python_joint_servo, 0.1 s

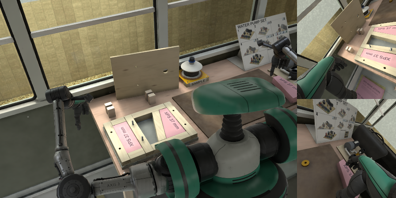R joints 120 80 -94 82 61 -85 58, 528 -602 154, 1 2 -100, 52 -85 -1, 81, tips 15 -1 124, 21 94 125, 4 95 125, -12 96 121, -28 96 107. L joints 99 89 -58 97 104 -86 -15, 463 440 222, -3 1 -100, -89 45 4, 80, tips 15 1 125, 21 -94 125, 4 -94 126, -13 -95 121, -28 -95 107. Torso joints 190. Base. Camera -435 434 950, 76 -24 -60, -34 -94 -6
right.servo_j([2.094, 1.400, -1.644, 1.428, 1.056, -1.476, 1.014])
right.gripper.move(0.081)
right.move_thumb(0.015, -0.001, 0.124)
right.move_index(0.021, 0.094, 0.125)
right.move_middle(0.004, 0.095, 0.125)
right.move_ring(-0.012, 0.096, 0.121)
right.move_little(-0.028, 0.096, 0.107)
left.servo_j([1.728, 1.548, -1.013, 1.687, 1.813, -1.503, -0.263])
left.gripper.move(0.080)
left.move_thumb(0.015, 0.001, 0.125)
left.move_index(0.021, -0.094, 0.125)
left.move_middle(0.004, -0.094, 0.126)
left.move_ring(-0.013, -0.095, 0.121)
left.move_little(-0.028, -0.095, 0.107)
torso.move(0.190)
base.move(0.000, 0.000, 0.000)

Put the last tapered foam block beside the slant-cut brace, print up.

right.servo_j([2.114, 1.331, -1.664, 1.209, 0.977, -1.553, 1.124])
right.move_middle(0.004, 0.096, 0.125)
left.servo_j([1.729, 1.547, -1.012, 1.686, 1.813, -1.504, -0.263])
left.move_thumb(0.015, 0.002, 0.124)
left.move_little(-0.027, -0.095, 0.107)
